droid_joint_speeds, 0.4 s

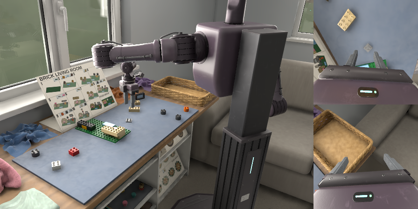R joints -22 5 10 135 -2 -73 12, 451 -315 157, 65 -18 -74, -26 -96 1, 110. L joints 76 64 -87 105 -82 -8 -126, 432 307 107, -1 0 -100, -97 -24 1, 49. Torso joints 728. Base. Camera -782 768 683, 81 -42 -41, -45 -89 3

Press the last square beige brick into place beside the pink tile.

[-0.02, 0.01, -0.01, -0.01, 0.00, 0.02, 0.01, 0.00, 0.58, -0.97, -0.90, -0.89, 0.46, 0.44, -0.42, 0.56, 0.007, 0.000, 0.000, 0.000]
